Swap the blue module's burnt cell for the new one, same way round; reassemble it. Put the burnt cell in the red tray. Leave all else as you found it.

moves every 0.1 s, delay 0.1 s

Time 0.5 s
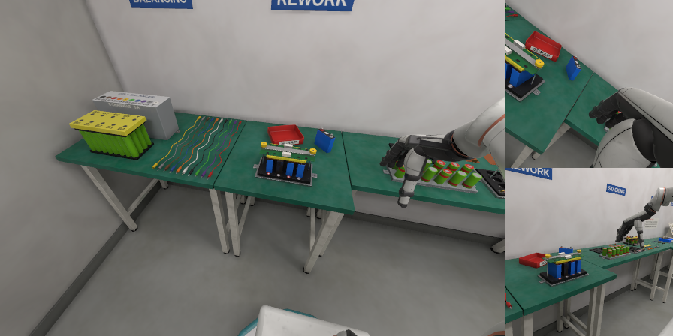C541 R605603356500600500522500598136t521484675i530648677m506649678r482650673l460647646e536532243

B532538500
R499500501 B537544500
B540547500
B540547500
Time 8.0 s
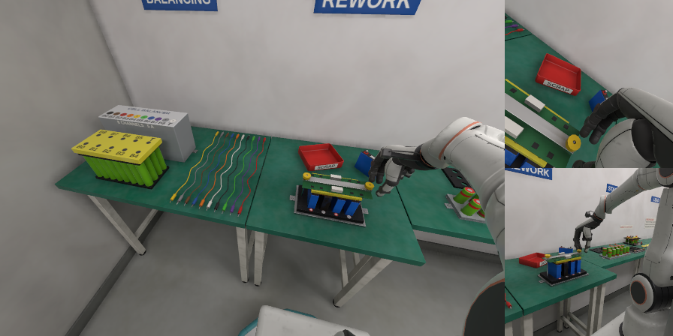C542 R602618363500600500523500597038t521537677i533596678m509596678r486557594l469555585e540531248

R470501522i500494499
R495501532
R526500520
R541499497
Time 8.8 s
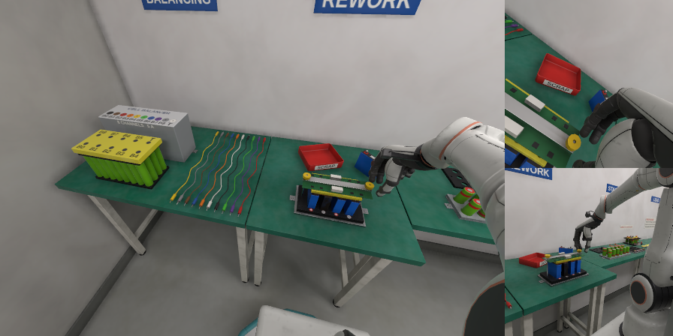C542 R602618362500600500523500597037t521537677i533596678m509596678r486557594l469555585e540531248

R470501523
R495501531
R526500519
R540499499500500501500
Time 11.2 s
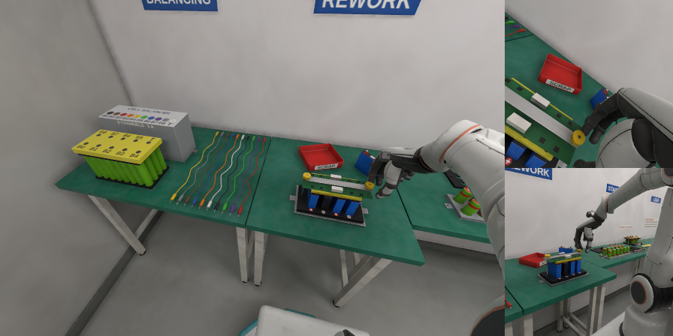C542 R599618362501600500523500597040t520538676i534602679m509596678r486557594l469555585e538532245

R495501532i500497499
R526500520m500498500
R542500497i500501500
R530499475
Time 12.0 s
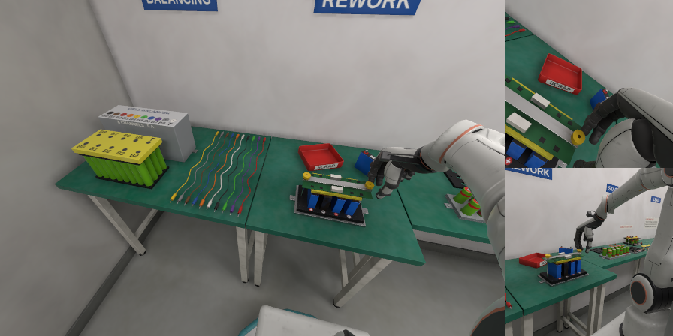C542 R599618362501600500523500597040t520537677i534602679m509595678r486557594l469555585e538532245

R495501532i500497500
R526500519
R541500497
R530499476
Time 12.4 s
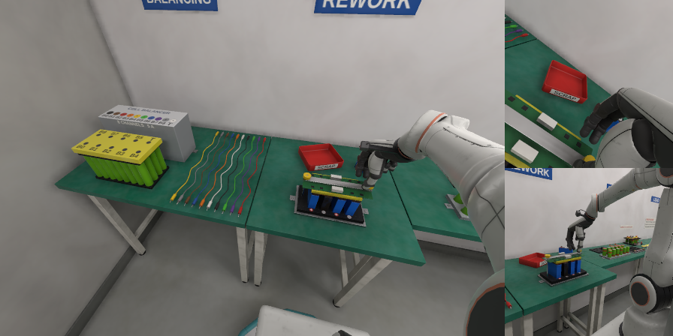C542 R596618371500600498523502597040t526535677i534595678m509596678r486557594l469555585e542531250

R505499468t492509498
R473499480t498502499
R458499502t501500500
R470501523t501499501
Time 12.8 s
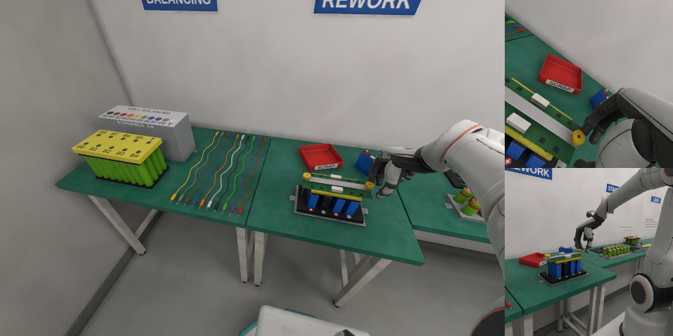C542 R599617362501600500523500597040t520538676i534602679m509595678r486557594l469555585e538532245

R495501532
R526500520
R542499498
R530499476t495503499
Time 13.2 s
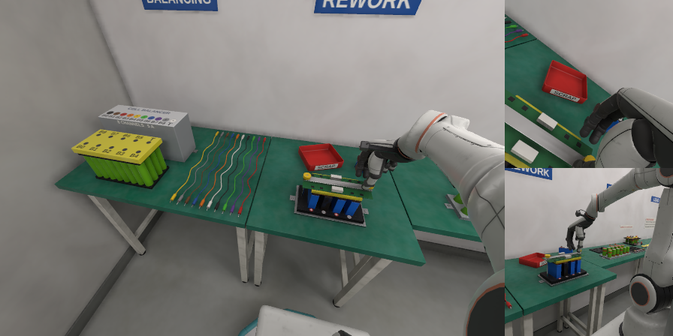C542 R596618371500600498523502597040t526534678i534595678m509596678r486557594l469555585e543531250

R505499468t492509498
R473499480t498503499
R457498502t500501500
R469500523t501500500
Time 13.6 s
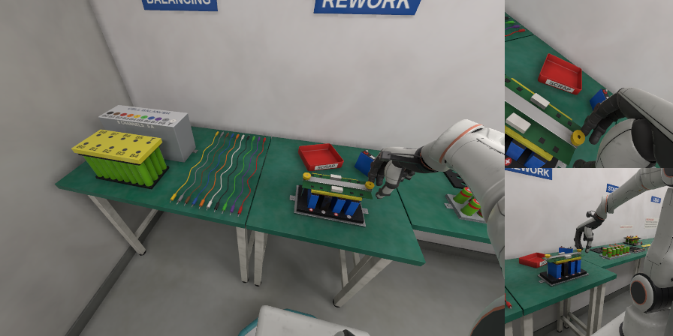C542 R599617362501600500523500597040t520538676i534602679m509596678r486557594l469555585e538532245

R494501532
R527500520
R542500497
R530499476
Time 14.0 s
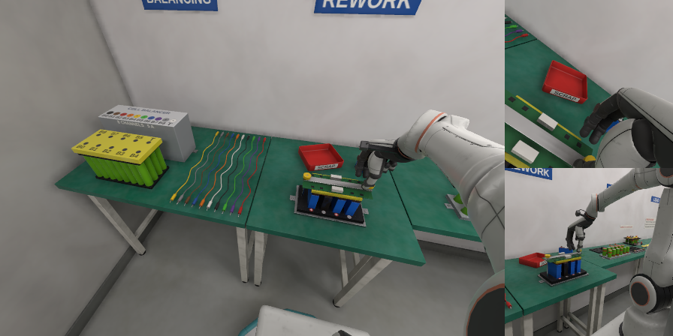C542 R596618371500600498523502597039t527535677i534595678m509596678r486557594l469555585e543531250

R505500468t491508499
R473499481t498502500
R458499502t500501500
R471501522t501500500
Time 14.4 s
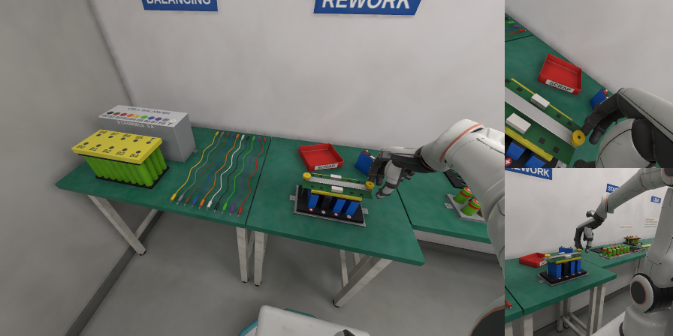C542 R599617362500600500523500597040t520537677i534601679m509596678r486557594l469555585e538532245

R496501532
R527500519
R542500497
R530499476
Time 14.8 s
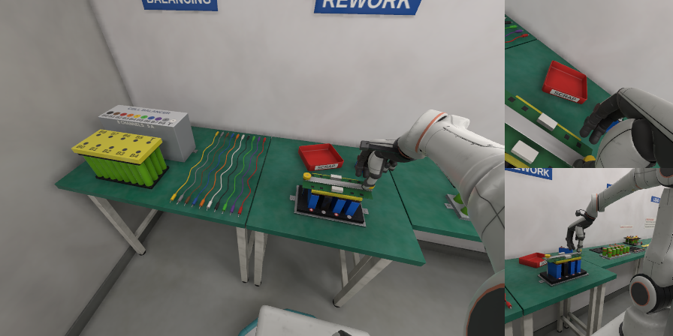C542 R596618371500600498523502597040t525534677i534595678m509596678r486557594l469555585e542531250

R503500469t497509499
R473499481t500502500
R459499500
R481503510t500499500
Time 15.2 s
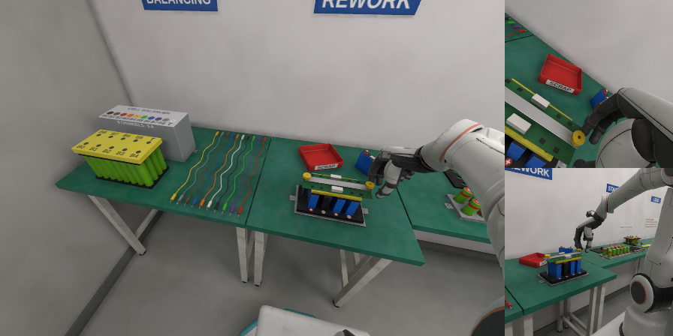C542 R599617362500600500523500597039t521538677i534601679m509595678r486557594l469555585e538532245

R510504511t500499500
R517502508m500496499
R507501503
hold
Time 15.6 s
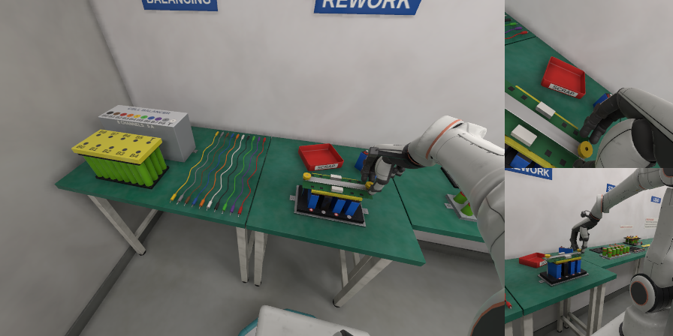C542 R598618366500600499523501597037t521537677i534595678m509596678r486557594l469555585e540531247

Rm500501500
hold
Rt500503500i500497500m500497500
Rt500506500i500495500m500495500
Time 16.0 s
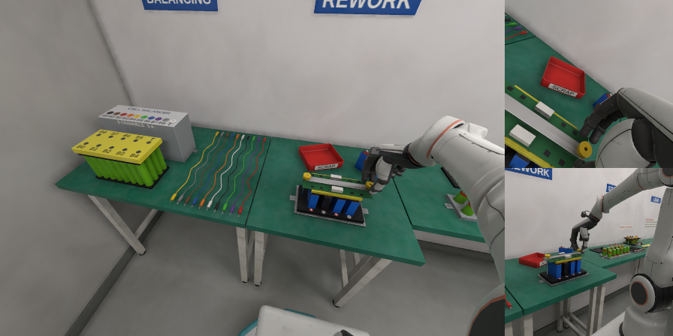C542 R598618366500600499523501597037t521537677i534595678m509596678r486557594l469555585e540531248

Ri500495500m500495500
Rt500505500i500495500m500495500
Rt500505500i500495500m500495500
Rt500505500i500495500m500495500
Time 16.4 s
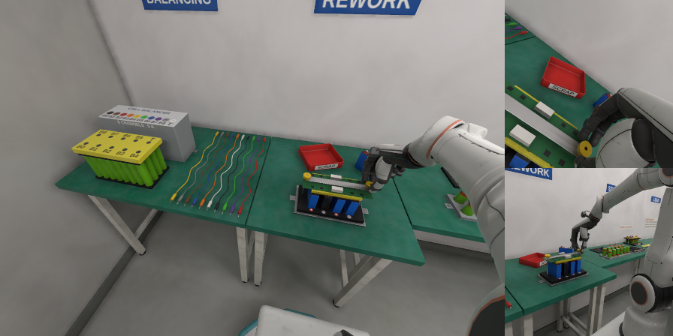C542 R598618366501600499523501597024t521543677i534589678m509589678r486557594l469555585e540531248

Rt500500499i500495500m500495500
Rt500499499i500495500m500495500
Rt500505499i500499499m500499499
Rt501511498i499499499m500499498r500500498l501500498
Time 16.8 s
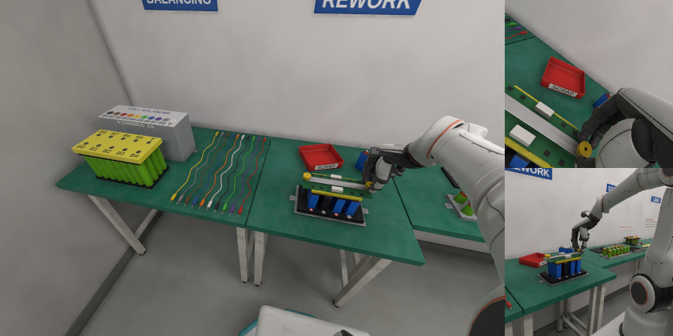C542 R598618366501600499523501597020t521543677i534583678m509584679r486557594l469555585e540531248

R500499499t501516497i499497499m500497498r500500496l501501496
Rt502515496i499495498m499494498r500500496
Ri499494498r500500496l501501496
Rr500500496l501501497
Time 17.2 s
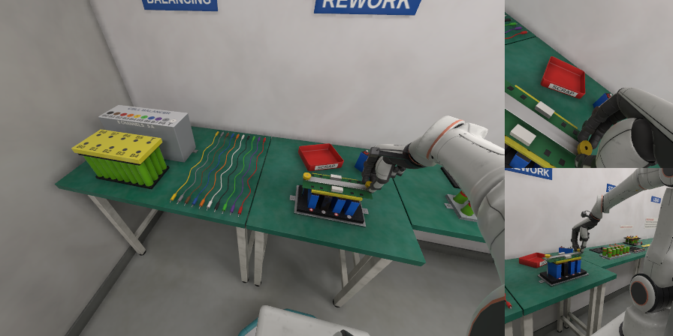C542 R598618366500600499523501597017t521546677i534584678m509585678r486557590l470556581e540531248

Rr500501496l501501497
Rr500501496l500501497
hold
Rr500501496l500501497
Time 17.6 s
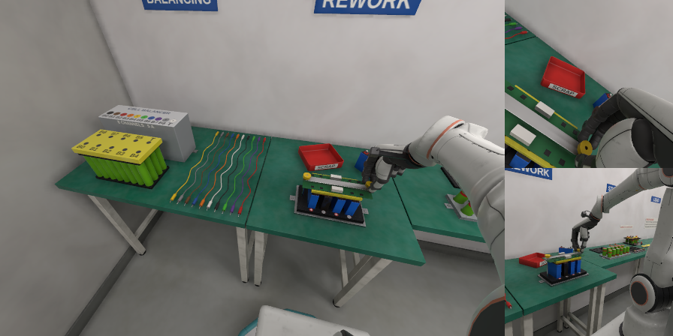C542 R598618366500600499523501597017t521546677i534584678m508585678r486558585l470558577e540531248

R501498500
R500497500r499501497l500501497
R500497500
R500496500t501513497r499502498
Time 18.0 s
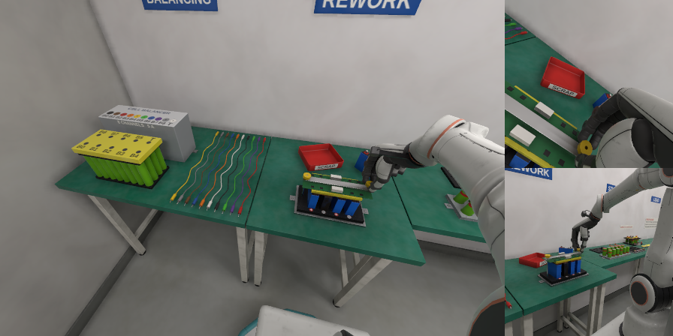C542 R598618366501600499523501597017t521547676i534585678m508585678r486558581l469559573e540531247

R501490500
R501485501
R504487506
R507493511
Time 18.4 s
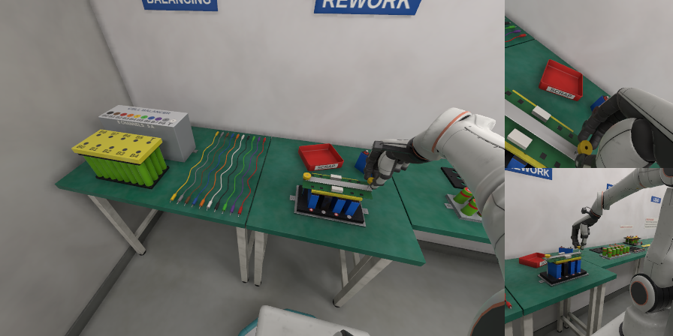C542 R598613366501600499523500597016t521547677i534585678m508585678r485560580l469559573e540531247

R514502521
R520511529
R523521532
R524528533
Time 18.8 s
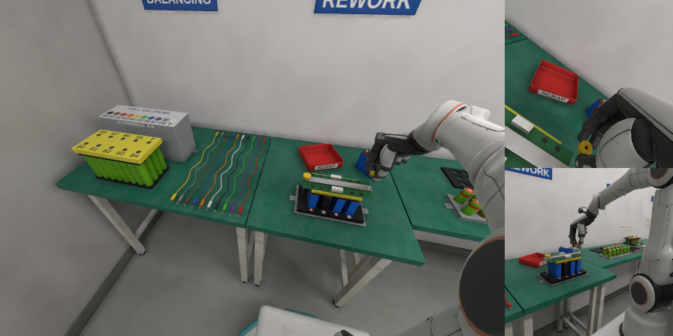C542 R605616376500600498523501597016t521547677i534585678m508585678r485560580l469559573e546531256

R521534531
R518539526
R514543520
R510543514
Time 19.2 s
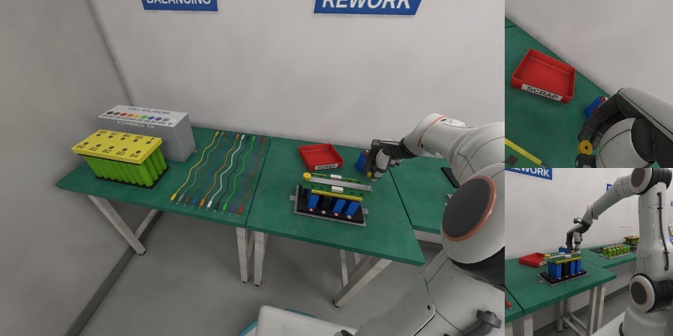C542 R613632389500600498522502597016t521547677i534585678m508585678r485560580l469559573e556535272

R506537507
R503531502
R501521500
R499514499
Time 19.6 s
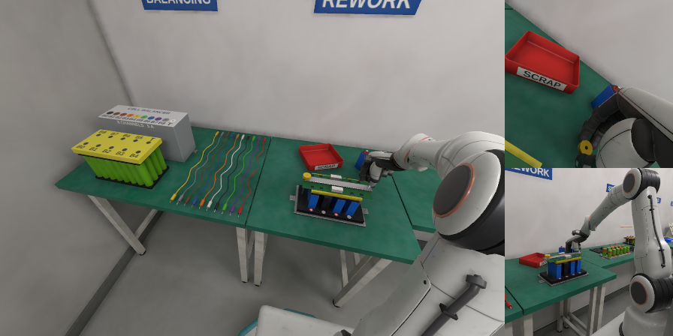C542 R616647392500600498522502597016t521547677i534585678m508585678r485560580l469559573e561538280

R499506499
R499502499
R500499499
hold
Rt502509497i499495498m500496498r500501499
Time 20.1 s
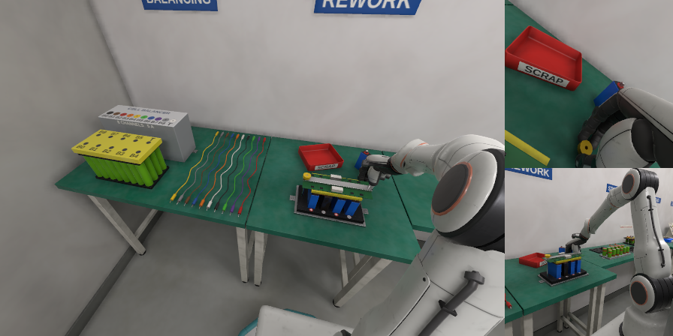C542 R616650392500600499523501597016t521547677i534585678m508585678r485560580l469559573e562539282

Rt501503499i500498499m500499499
Rt500499500i500501500m500501500r500499500
Rt500499500m500501500r500499500
Rt500499500i500502500m500502500
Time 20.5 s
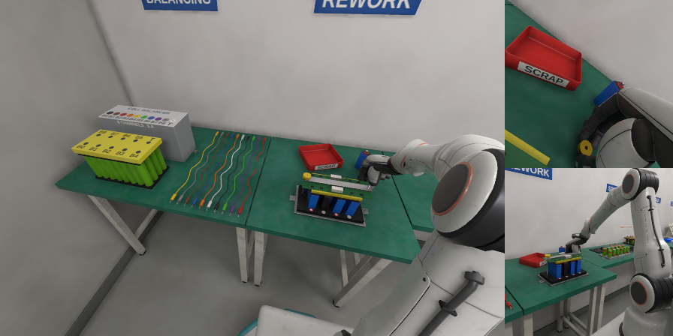C542 R616650392500600499523501597019t521545677i534586678m508586678r486560580l469559572e562539282

Rt500498500i500503500m500502500
Rt500495500i500506500m500506500r500500502l500499502
Rt501491500i500509500m500509500r500499506
Rt501493500r500499505l501497507
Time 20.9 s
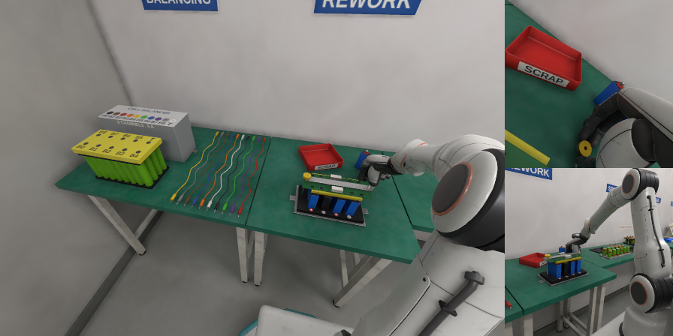C542 R616650392500600499523501597028t520541677i534591678m508591678r486559581l469559574e562539282

Rr500498509l501499504
Rr500499506l502497505
Rr500499506l501498504
Rl501498504
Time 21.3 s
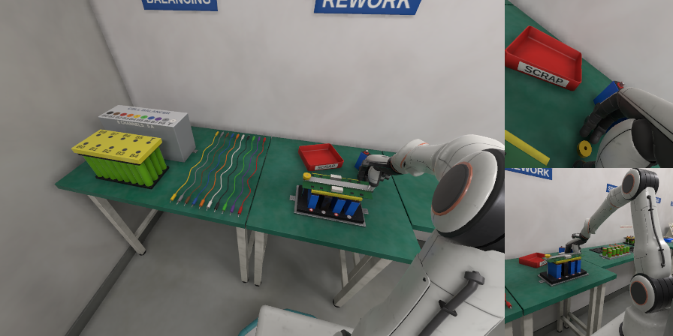C542 R616650392500600499523501597039t521536677i534596678m508596678r486557590l470555580e562539282

Rm501500500r500500503
Rl500501502
hold
Rl500501501
R500497499
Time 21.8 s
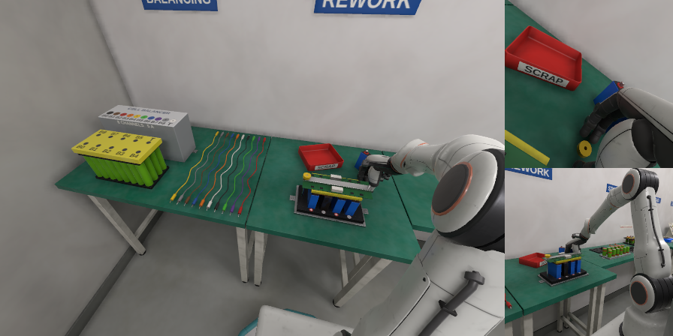C542 R616650392500600499523501597039t521536677i534596678m509596678r486557594l470555584e562539282

R500488499
R499477499t500502500
R495465499t500501500i500499500
R490457498
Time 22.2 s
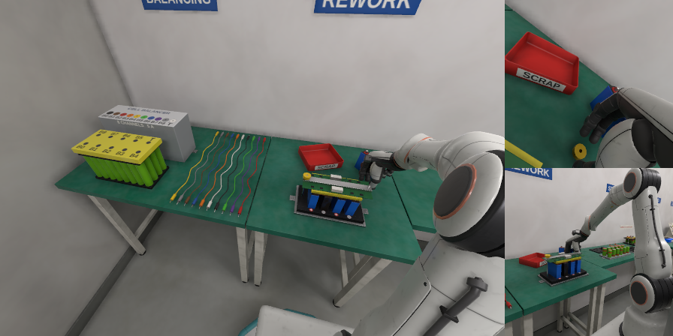C542 R615643392500600499523501597038t521537677i534596678m509596678r486557594l470555584e561538280

R482455495
R473458493
R466463492
R460468491
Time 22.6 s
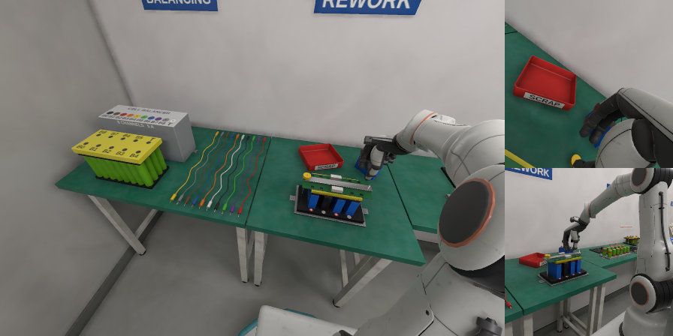C542 R606625390501600500523500597038t521537677i534595678m509596678r486557594l470555584e554534271

R457474490
R454478489
R453483489
R452486489
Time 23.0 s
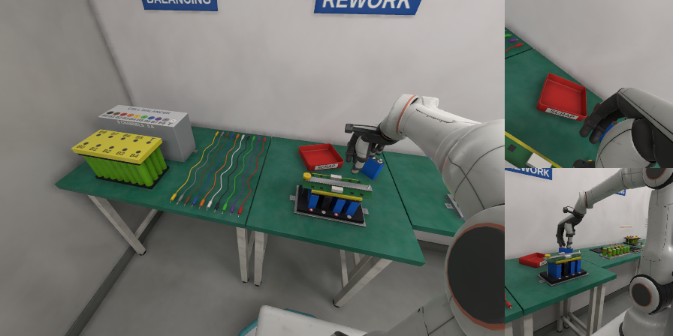C542 R588614386501600500523500597038t521537677i534595678m509596678r486557594l470555584e546532260

R450489489
R450491489
R450494488
R452497489
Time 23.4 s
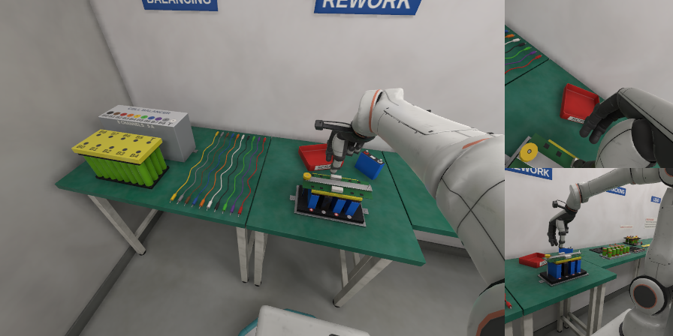C542 R567609382502600500523500597038t521537677i534595678m509596678r486557594l470555584e542531249

R457500490
R465503492
R478507495
R489510497
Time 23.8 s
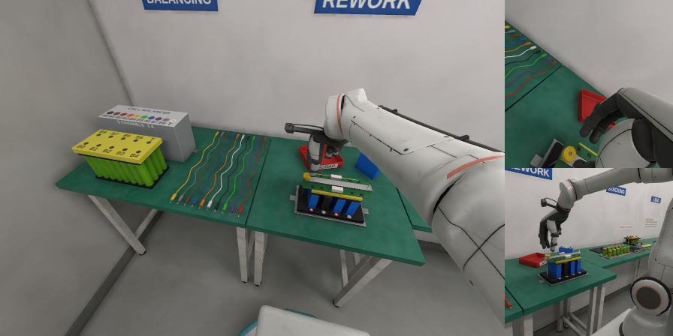C542 R549610378502600500523500597038t521537677i534595678m509596678r486557594l470555584e543532242

R497506499
R499502500
hold
hold
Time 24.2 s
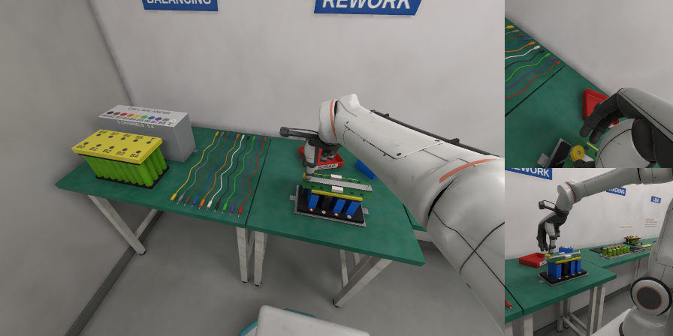C542 R548612378501600499523501597038t521537677i534595678m509596678r486557594l470555584e543532242

R501505500
R502510501500499500500
R502514501
R501512500
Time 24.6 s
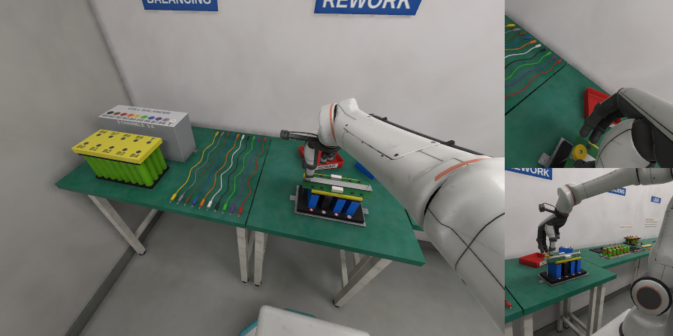C542 R548615378501600499522501597038t521537677i534595678m509596678r486557594l470555584e543532243

R500508499
hold
hold
hold
R510499488
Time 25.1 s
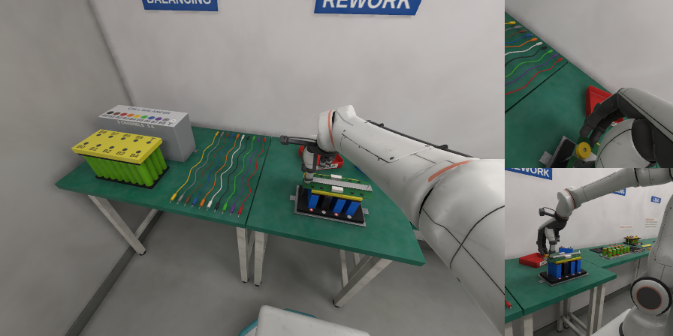C542 R548618378501600499522501597038t521537677i534595678m509596678r486557594l470555584e543532244

R515499479
R492498488
R466499505i499496499
R471500523i499492499
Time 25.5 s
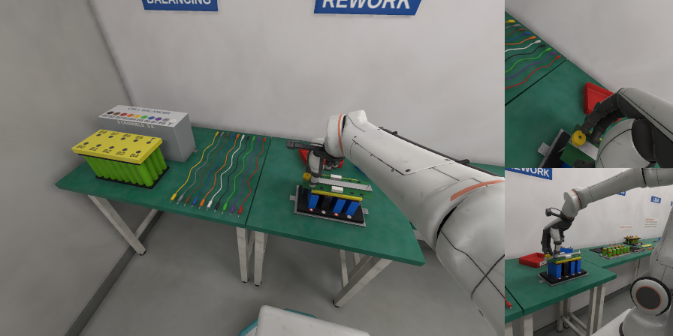C542 R549618374501600500522500597041t521537677i535602679m509596678r486557594l470555584e542532239

R495501532m500495499
R526500520500500501500i499500500
R542499496i500501500
R531498475
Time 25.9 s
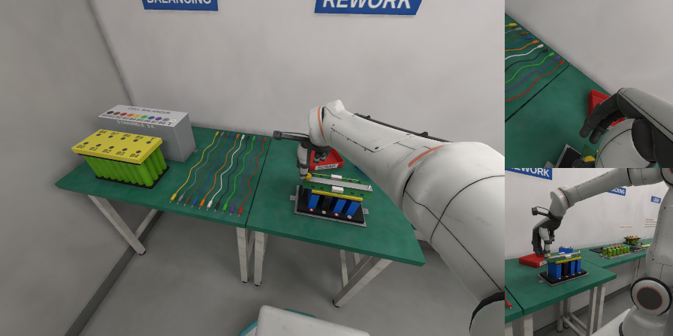C542 R546618383501600498523502597040t526535677i534595678m509596678r486557594l470555584e543531249

R506499467t492509498
R474499480t498503499
R458499503t500501500
R470501523i500493499
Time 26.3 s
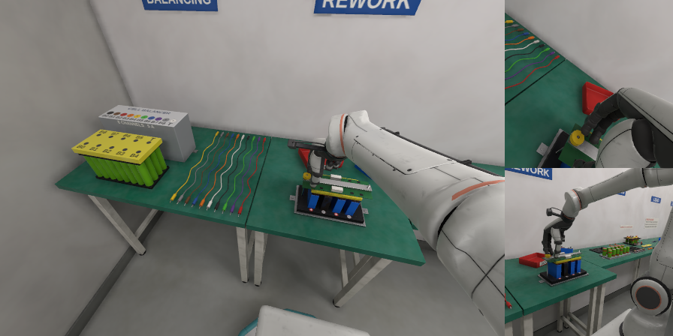C542 R549617374500600501523499597040t521538676i534602679m509596678r486557594l470555584e542532239

R496502531
R527501520
R543499497
R530498475
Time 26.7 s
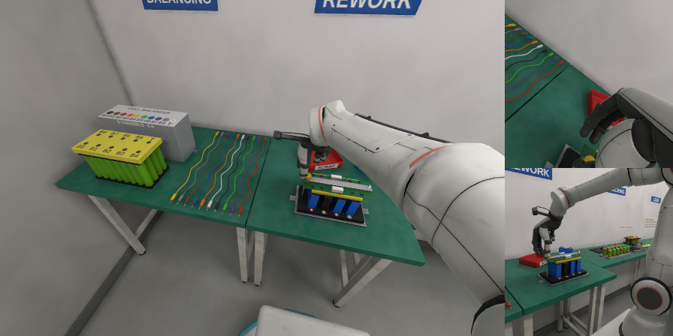C542 R547618383501600498523501597040t527534677i534596678m509596678r486557594l470555584e543531248

R505498468t492509498
R474499481
R458499502t499500500
R471501522t500499500
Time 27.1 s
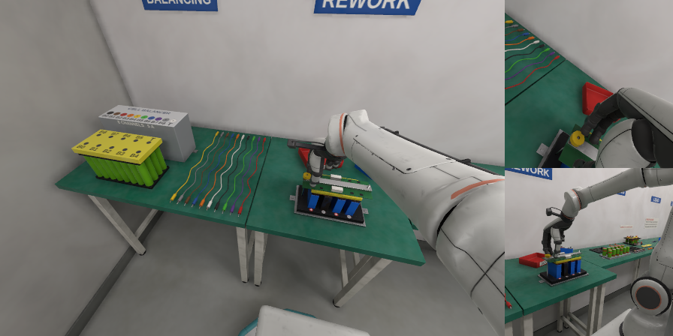C542 R549617374500600501523499597039t521538676i534602679m509596678r486557594l470555584e543532239

R495502532
R527501519
R541499499
R522498487
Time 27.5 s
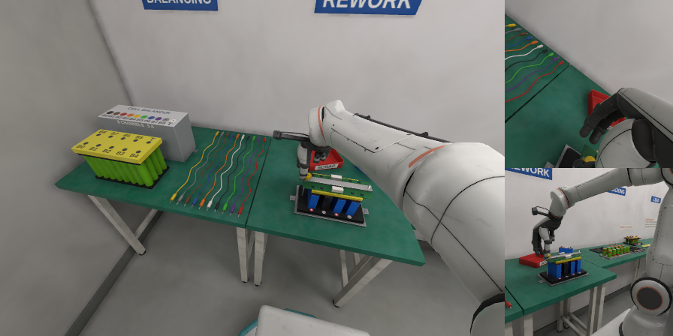C542 R546618383501600498523502597040t526535677i534596678m509596678r486557594l470555584e543531248

R493499487t492510499
R484499491t497506499
Rt500501500
hold
